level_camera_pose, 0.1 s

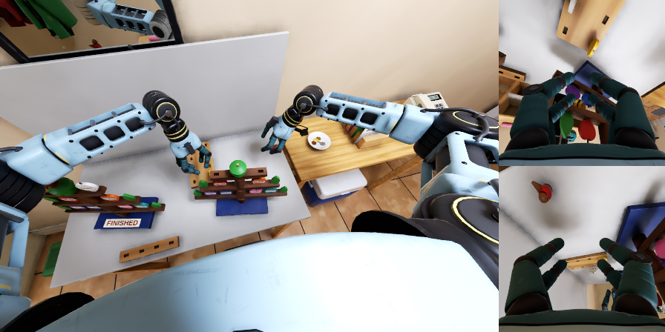R 72 511 393, -42 91 2, -4 0 -100, 49, tips 19 -32 131, 19 33 131, -19 32 131, -19 -32 131. L -172 490 282, 17 97 -16, 74 -2 67, 19, tips 19 18 131, 19 -18 131, -19 -17 131, -19 17 131. Base. Head -14 60. Camera 661, 0 87 50, 100 0 0
R518628348458591502496500400049t500500500i500500500m500500500r500500500 L457623321517597484574498567019t500500500i500500500m500500500r500500500 B500500500 E500500

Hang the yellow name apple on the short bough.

R518628348458591502495500400049r500499500 L459636325504600493590499543021i500499500m500499500r500501500
